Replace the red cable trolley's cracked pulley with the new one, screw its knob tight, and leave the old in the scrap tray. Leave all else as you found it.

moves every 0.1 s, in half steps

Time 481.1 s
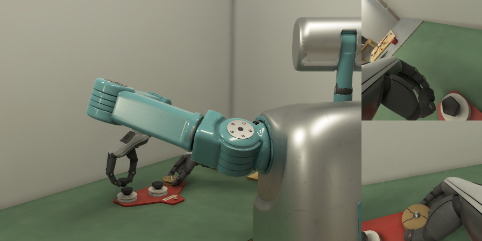C513 R498633615430569483477500597034t516513625i515581626m506543574e607593579 L464619575500600500578500562025t516474624i524434625m506434625e465554524

Rt500507499i501493499m500500498
Rt500514498i501486498m500500497
Rt500517497i502483497m500500497
Rt501519497i502480497m500500497
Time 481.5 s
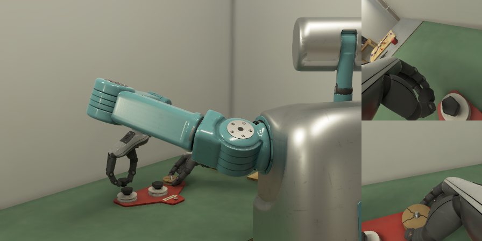C513 R498633615430569483477500597032t516515624i515580625m506543571e607593579 L464619575500600500578500562025t516474624i524434625m506434625e465554524

Rm500500497
R500496500t500519497m500500497
R500480500m500500497
R502458501500502500500e505474512
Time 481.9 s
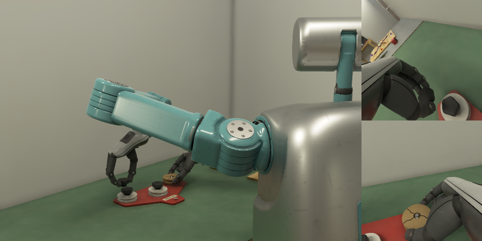C513 R498630615430569484477500597032t515515624i516579625m506543567e607593580 L464619575500600500578500562025t516474624i524434625m506434625e465554524

R506438502500510500500t502519497m500500497e509464518
R515428510500516500500e513464519
R542446528500522500500m500500497e533476526
R572472548500528500500e552490531
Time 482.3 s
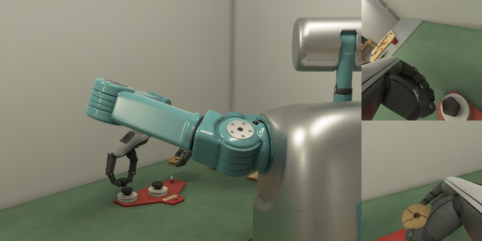C513 R502619618428569491488500599032t515515624i516579625m506543565e611586584 L464619575500600500578500562025t516474624i524434625m506434625e465554524

R587492558500528500500e562502532
R589500562500526500500m500501499e562504529
R589502562500526500500e561504523
R589502562500526500500e560504519
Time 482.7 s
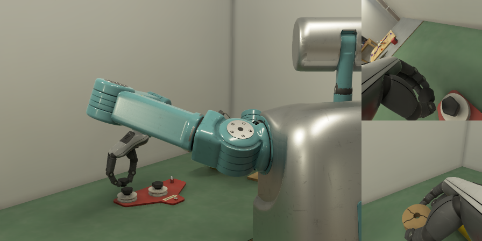C513 R523618634428569508511500599032t515515624i516579625m506544563e625586590 L464619575500600500578500562025t516474624i524434625m506434625e465554524

R590502561500528500500e555502515
R589502562498528499500e552502513
R589500562498526499500e549500510
R587502561501526498500e546500508
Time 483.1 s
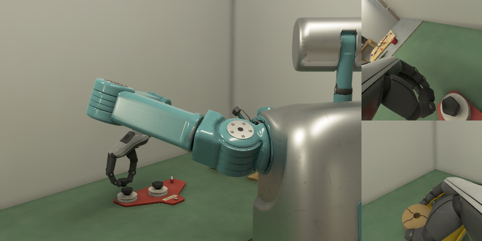C513 R542618648431569522531500595032t515515624i516579625m506544563e637587593 L464619575500600500578500562025t516474624i524434625m506434625e465554524

R576502552501522498500e540500505
R561502542500518500500e529500503
R535500524500512500500
R512500510
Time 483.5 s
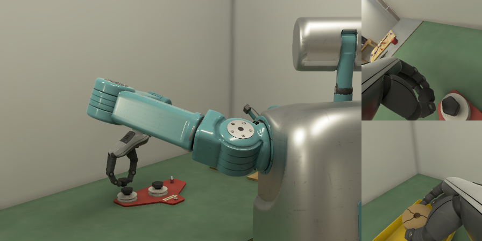C513 R553618656434569530541500591032t515515624i516579625m506544563e643587594 L464619575500600500578500562025t516474624i524434625m506434625e465554524

hold
hold
hold
hold
R486520504t503519497i501481497m500501500
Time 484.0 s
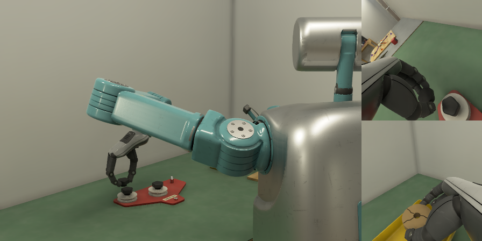C513 R553619656435569530542500591032t515515624i516579625m506544563e643587594 L464619575500600500578500562025t516474624i524434625m506434625e465554524

R474542506499498502500
R475556508
R486558504
R496550502
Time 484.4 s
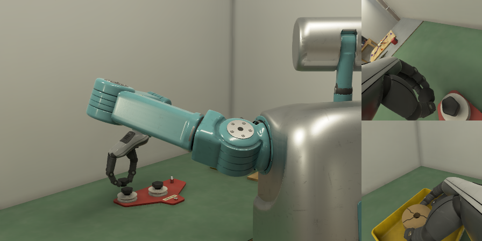C513 R548630657434569529541501591033t516515624i515579625m506545563e637592592 L464619575500600500578500562025t516474624i524434625m506434625e465554524

R500536500e495512496
R500518500
hold
hold
Rt501515498i502486498
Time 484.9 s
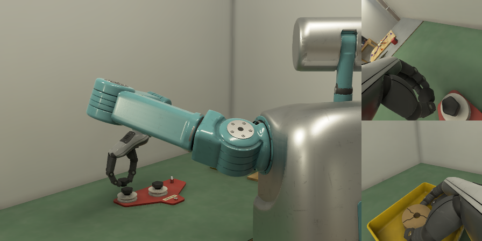C513 R549634657434569529541500591033t516515624i515579625m506545563e637594592 L464619575500600500578500562025t516474624i524434625m506434625e465554524

R500500500500498500500t500505500i500495500
Rt500499500i500501500
R500496500500502500500t500499500i500501500
R500478500t500498500i500502500
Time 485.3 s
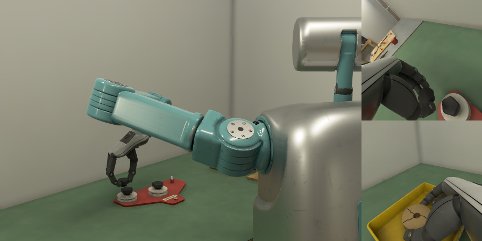C513 R549633657434569529541500591036t516513624i515581625m506545563e637594592 L464619575500600500578500562025t516474624i524434625m506434625e465554524

R500456500t500498500i500502500
R503438497t500494500i500505500m500499502
R511432491500502497500t500490500i500510500m500499505
R533450468498504496500t499491500m500500506e543472511
